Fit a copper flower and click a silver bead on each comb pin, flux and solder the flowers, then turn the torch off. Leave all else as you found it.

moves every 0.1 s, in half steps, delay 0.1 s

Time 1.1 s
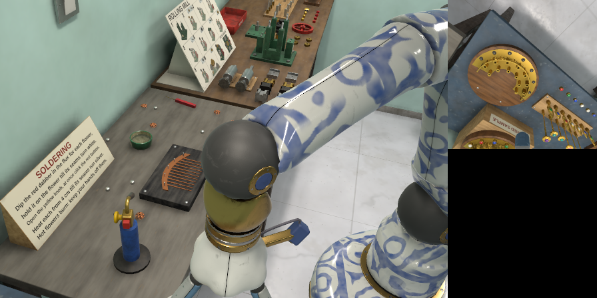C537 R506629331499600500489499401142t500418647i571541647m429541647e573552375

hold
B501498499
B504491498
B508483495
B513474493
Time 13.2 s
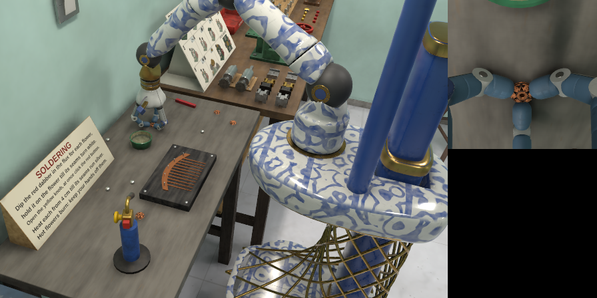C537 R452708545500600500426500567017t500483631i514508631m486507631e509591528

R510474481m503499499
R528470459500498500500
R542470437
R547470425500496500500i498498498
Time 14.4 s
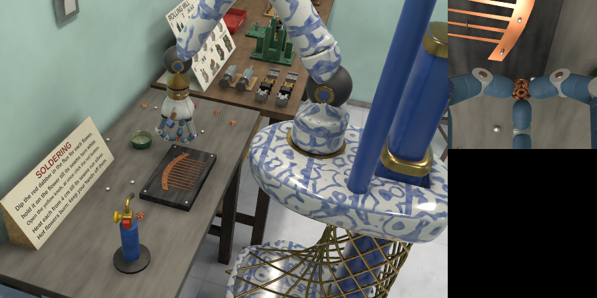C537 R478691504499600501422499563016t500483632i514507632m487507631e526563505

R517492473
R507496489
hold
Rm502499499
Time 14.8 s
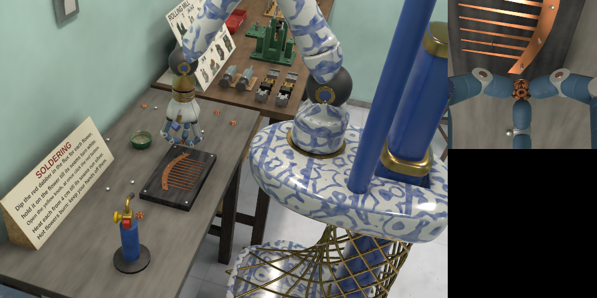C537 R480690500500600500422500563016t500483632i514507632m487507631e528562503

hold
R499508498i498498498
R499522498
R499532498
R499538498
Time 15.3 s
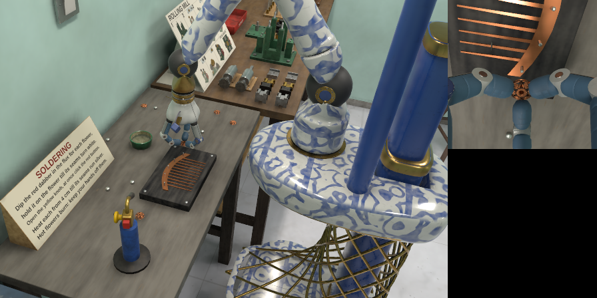C537 R480693500500600500422500562016t500483632i514507631m487507631e525564504

R502534499
R502526499
R500518500
R500516500
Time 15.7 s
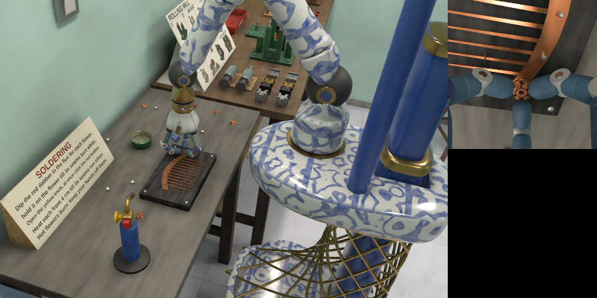C537 R480700500500600500422500562016t500482632i514507631m487507631e520567504

R500512500t500502499
Ri498497499
hold
hold
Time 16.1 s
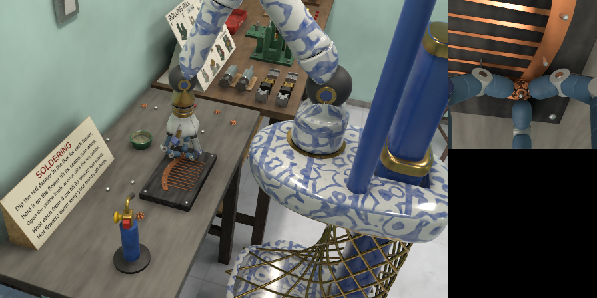C537 R480701500500600500422500562016t500483632i514507631m487507631e519568504

Rt500501499i499499499m501499499
Rt500500499i500501500m501500500
Rt500499500i501501500m499501500
Rt500498500i502501500m498501500
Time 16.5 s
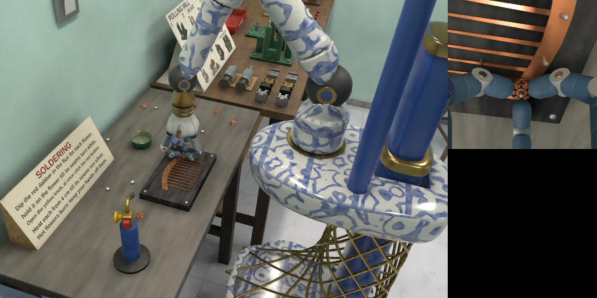C537 R480701500500600500422500562017t500482631i514507631m487507632e519568504

Rt500497501i503502500m497502500
R500500500t500495501i506504501m494504501
Rm494504501
hold
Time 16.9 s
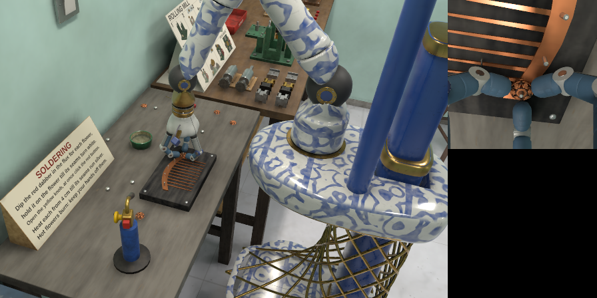C537 R480702500500600500422500562026t500478632i518510632m483510632e519568504

R500500500
Rt500499500
R503492503
R506476508
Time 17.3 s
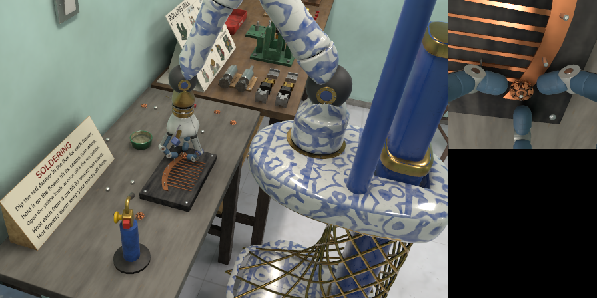C537 R480701500500600500422500562032t500476632i521511633m479512632e520568504

R520472528500498500500
R540486558
R555498582
R561502590e537492555
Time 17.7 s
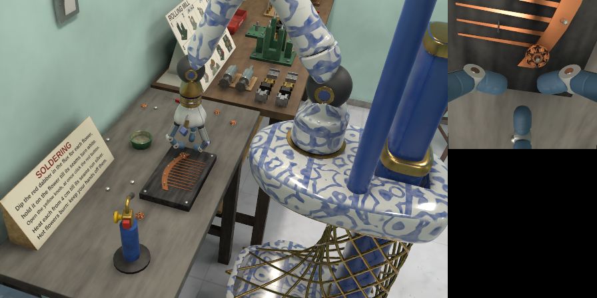C537 R487698511500600500421500562032t500476632i521512633m479512632e527564509

R561502590
R561504590500498500500
R561504590
R561504590
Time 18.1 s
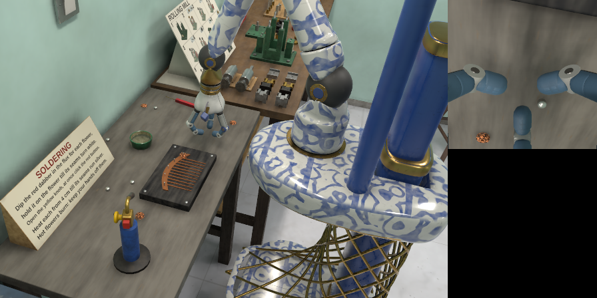C537 R499698528500600500421500561032t500476632i521512633m479512633e533563518

R560504588
R559504584499498498500
R549502571
R535502552
